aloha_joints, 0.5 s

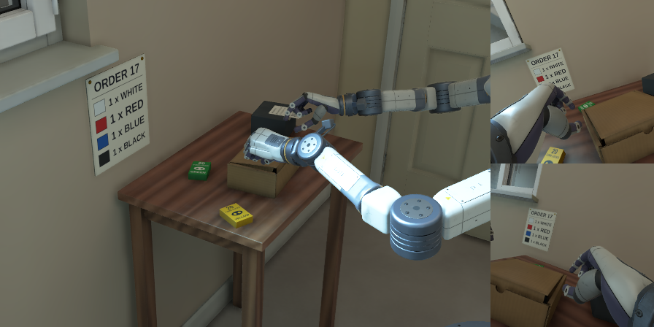R joints 44 49 -50 112 -1 -42 87, 662 -170 115, 65 38 -66, 75 -16 65, 15, tips 15 25 124, 15 68 125, 7 43 74, -10 40 66, -22 39 60. L joints 76 41 -79 93 35 -28 69, 710 78 133, 40 -49 -77, -84 14 -53, 16, tips 15 -25 125, 15 -68 125, 7 -44 74, -10 -40 66, -22 -39 60. Torso joints 556. Base. Camera 415 1551 927, 19 -86 -48, -97 -23 2
[1.325, 0.724, -1.375, 1.626, 0.605, -0.491, 1.212, 0.16, 0.015, -0.025, 0.125, 0.015, -0.068, 0.125, 0.007, -0.044, 0.074, -0.010, -0.040, 0.066, -0.022, -0.039, 0.060, 0.767, 0.850, -0.880, 1.951, -0.016, -0.742, 1.513, 0.16, 0.015, 0.025, 0.124, 0.015, 0.068, 0.125, 0.007, 0.043, 0.074, -0.010, 0.040, 0.066, -0.022, 0.039, 0.060, 0.556, 0.000, 0.000, 0.000]

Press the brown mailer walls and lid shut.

[1.242, 0.689, -1.339, 1.612, 0.505, -0.490, 1.247, 0.17, 0.015, -0.025, 0.125, 0.015, -0.067, 0.126, 0.007, -0.044, 0.075, -0.010, -0.040, 0.067, -0.021, -0.039, 0.060, 0.746, 0.815, -0.882, 1.934, -0.057, -0.743, 1.518, 0.16, 0.015, 0.025, 0.124, 0.015, 0.068, 0.125, 0.007, 0.043, 0.074, -0.010, 0.040, 0.066, -0.021, 0.039, 0.059, 0.556, 0.000, 0.000, 0.000]
